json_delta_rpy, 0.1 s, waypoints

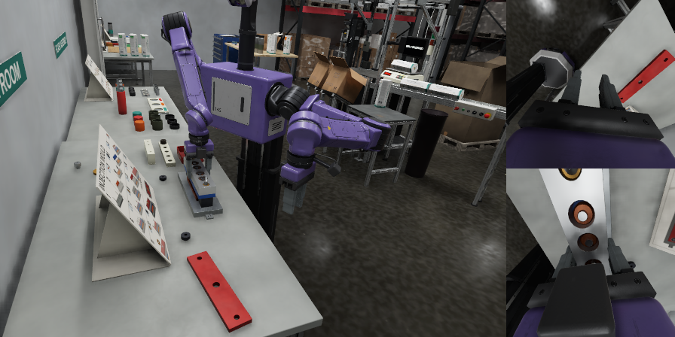R 330 39 86, 0 0 -100, 87 -50 0, 58. L 402 470 179, 0 0 -100, 100 0 0, 35. Base. Camera 1070 808 635, -73 -52 -44, -61 79 8

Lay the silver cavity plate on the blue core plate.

{"right": {"rotation": {"roll": 0.0, "pitch": 0.1, "yaw": 0.0}, "grip": 0.51}, "left": {"position": {"x": 2.8, "y": -0.4, "z": 0.0}, "rotation": {"roll": 0.4, "pitch": -0.6, "yaw": 0.0}}, "base": {"forward": 0.0, "left": 0.0, "turn_left": -0.1}}
